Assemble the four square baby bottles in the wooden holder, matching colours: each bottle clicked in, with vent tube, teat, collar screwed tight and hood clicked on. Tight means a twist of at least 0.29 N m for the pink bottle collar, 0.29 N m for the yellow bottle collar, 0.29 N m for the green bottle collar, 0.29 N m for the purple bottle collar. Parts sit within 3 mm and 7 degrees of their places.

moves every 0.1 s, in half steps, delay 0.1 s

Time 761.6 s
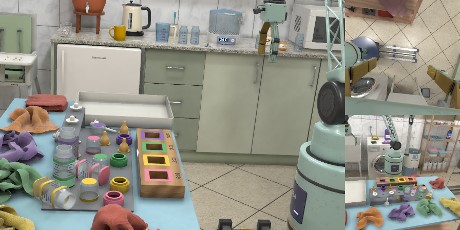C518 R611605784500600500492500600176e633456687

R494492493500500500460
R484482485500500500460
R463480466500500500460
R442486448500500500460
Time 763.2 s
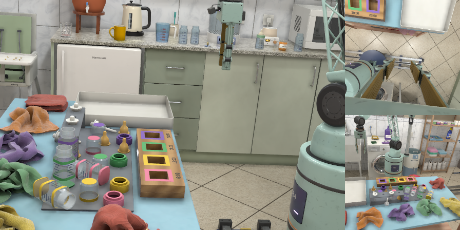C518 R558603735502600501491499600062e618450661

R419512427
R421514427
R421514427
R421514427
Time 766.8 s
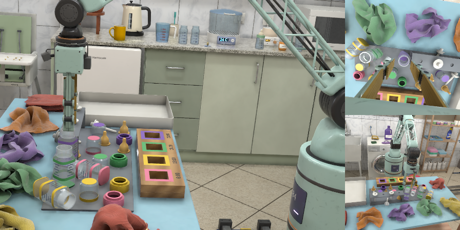C518 R429635617500600500491500600062e531491620

R493528504498500500500
R497534503
R499530502
R498520500
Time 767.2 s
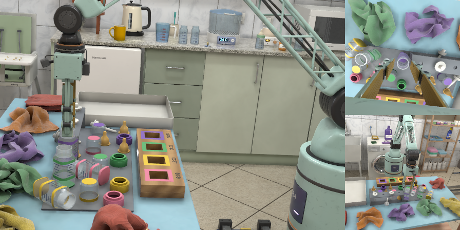C518 R428641617500600499491501600062e529494621

R500508500
hold
hold
R500498500500500500479
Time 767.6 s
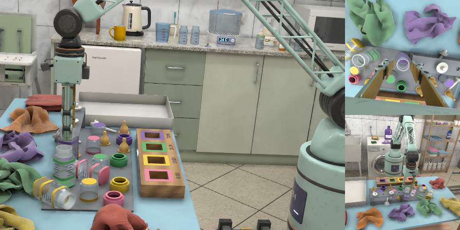C518 R428643617500600499491501600062e528495621

R500500500
hold
hold
hold
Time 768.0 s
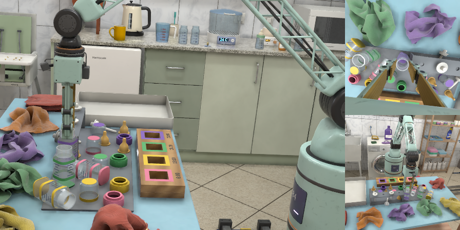C518 R428643617500600499491501600045e528495621

hold
R500500500500500500494
hold
hold
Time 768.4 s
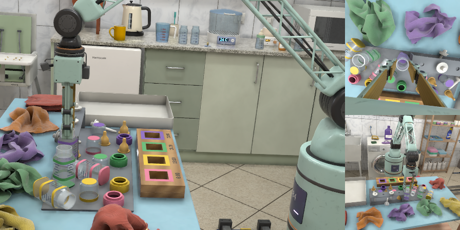C518 R428643617500600499491501600044e528495621

hold
R500488500
R500472500
R500446500
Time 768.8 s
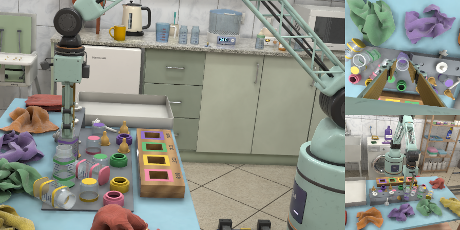C518 R428641617500600499491501600044e528494621

R500426502
R505412505
R511410510500498500500
R531426525500494500500
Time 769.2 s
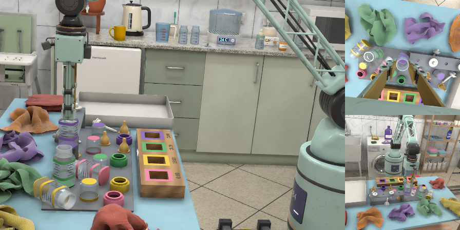C518 R429624618499600499490500600044e534488621

R552444545500492498500
R567466558500490498500
R575484564501488498500
R578498568501488498500
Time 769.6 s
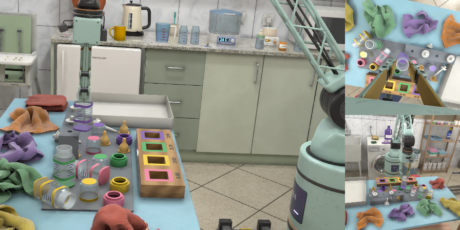C518 R440614628498600499484501599044e546478626

R578506568501488496500
R578512566501488496500
R578516566503488495500
R578520566503488497500
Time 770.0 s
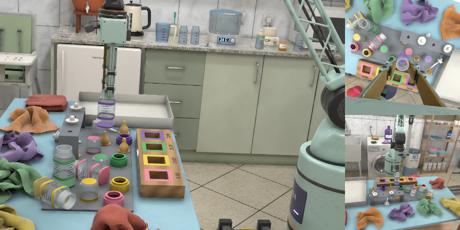C518 R457615643498600499475501597044e558470633

R576522566501488498500
R576524566501488498500
R575526564503488497500
R575530562503488497500
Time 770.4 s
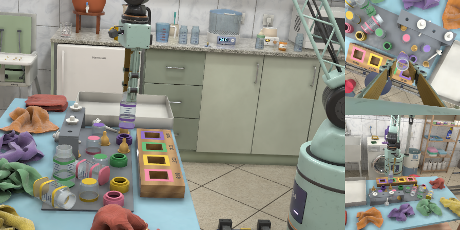C518 R474620657498600499466501594044e567465639

R573532563503488497500
R567532558501488496500
R559530550501492496500
R539526536503496497500
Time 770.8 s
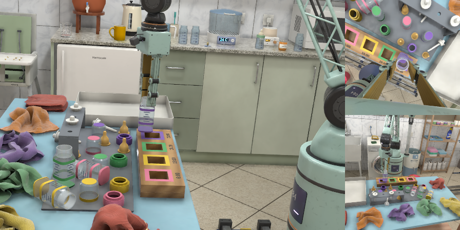C518 R490627670499600498457501590044e573462646

R523518519
R510510506
hold
R498500500
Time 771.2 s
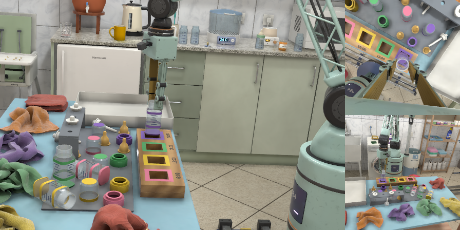C518 R494631674500600500456500590044e574462648

hold
hold
R499508504498500500500
R500516508
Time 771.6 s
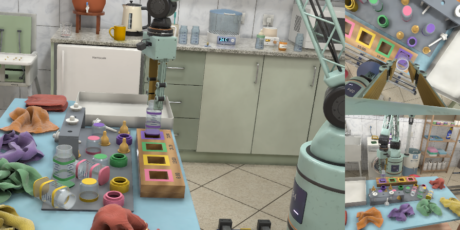C518 R494631674500600500456500590044e573462648

R499520506
R499520502
R498522500
R500524498
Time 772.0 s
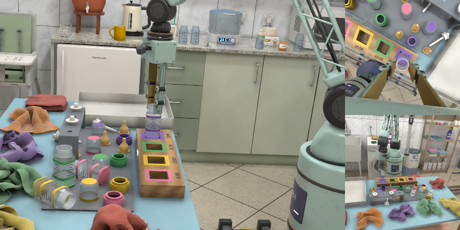C518 R494635675500600499456501590044e571464650

R501520498
R500516500
R500510500
hold
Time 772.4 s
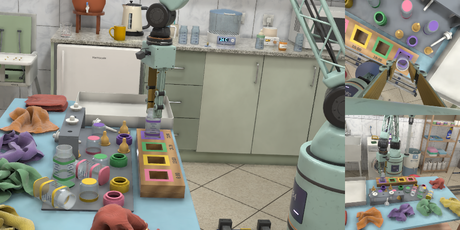C518 R494639675500600499456500590044e568466651

R500506500
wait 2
R500512500
R500520500
R500528500
R500534500
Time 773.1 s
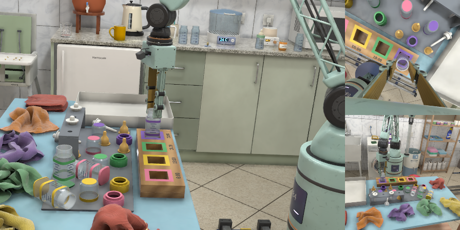C518 R494639675500600499456501590045e568466651

R500542500
R500546500
hold
R496502501
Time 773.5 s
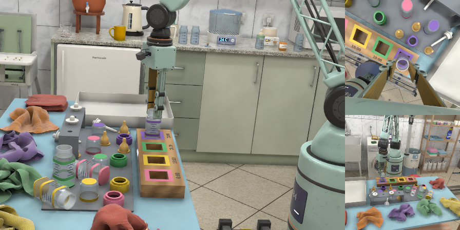C518 R494640675500600500456500590044e567466651

hold
hold
hold
hold
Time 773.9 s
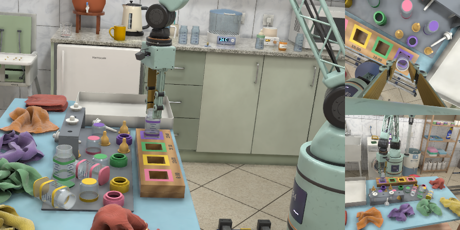C518 R494640675500600500456500590044e567466651

R500504502500502500514
hold
hold
hold
R502502500
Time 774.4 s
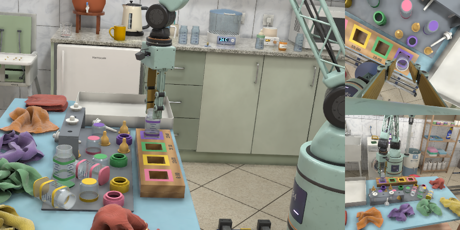C518 R493640675500600500456500590058e567466651

hold
hold
R500502500
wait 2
R500490500
R500476498
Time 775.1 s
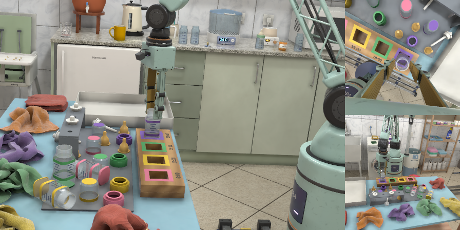C518 R494640675500600499457500590058e567466651

R497458495
R491448488500500500504
R477452462
R458462438
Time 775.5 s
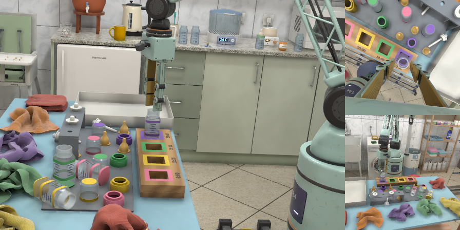C518 R492630673499600500457500590059e572463648

R448478422500498498500
R445486417
R444494413
R444498413
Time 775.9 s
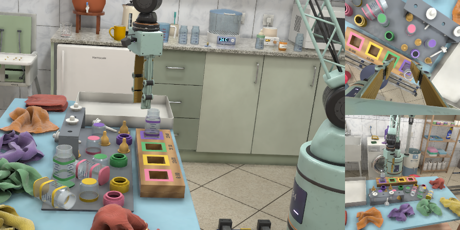C518 R481625656501600501456500590063e570463640

R442500413
R442502413
R444504413
R444506413
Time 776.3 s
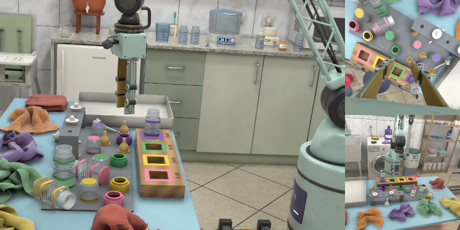C518 R469625637501600501456500590063e562467631

R442508413
R442508413
R444510413
R444512413
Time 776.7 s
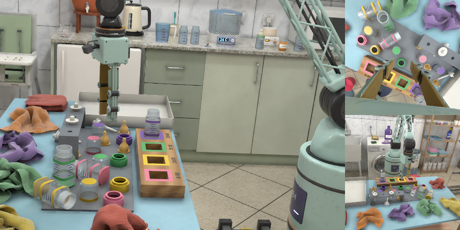C518 R457626618501600501456500590063e553472622

R444512413499498502500
R442512413
R442516413
R445518417
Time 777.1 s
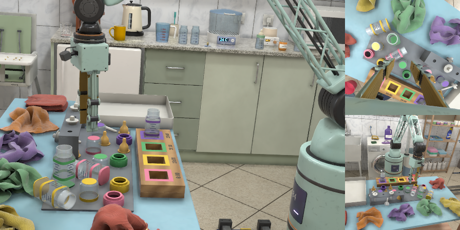C518 R444628599501600501455499590063e544480612

R450518421
R455518433
R468516452
R481514472
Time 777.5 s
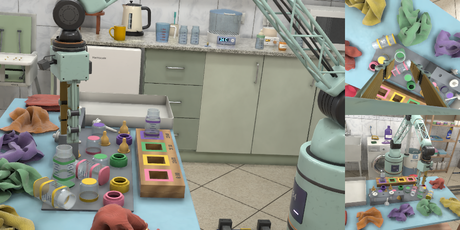C518 R434632583501600501455499590063e535489603

R491506488
hold
hold
hold
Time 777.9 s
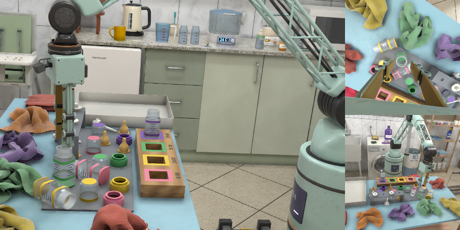C518 R432633581500600501455500590063e533492601

R502510500
R503520497498500500500
R503534495
R501538496
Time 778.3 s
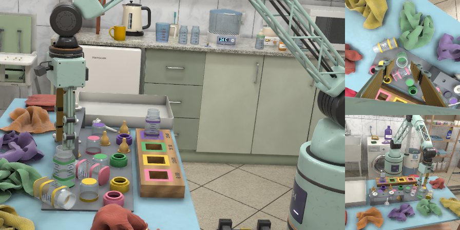C518 R433636580500600500455500590063e533492601

R500534498
R500522500
R500510500
hold
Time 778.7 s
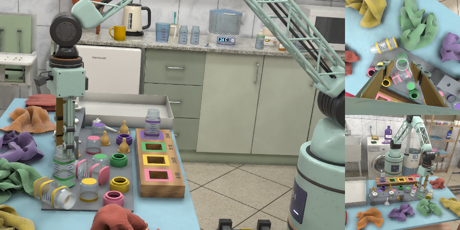C518 R433642580500600500455501589063e530494600

hold
R500500500500500500478
hold
hold
hold
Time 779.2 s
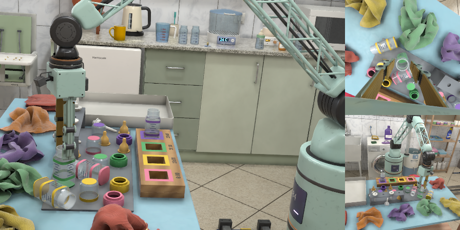C518 R433643580500600499455500589055e530495600

hold
hold
R500500500500500500494
hold
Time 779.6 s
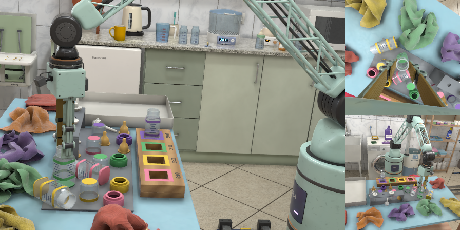C518 R433643580500600500455500589044e530495600

hold
R500486500
R502470501
R503442503500498500500
R506426509500496500500
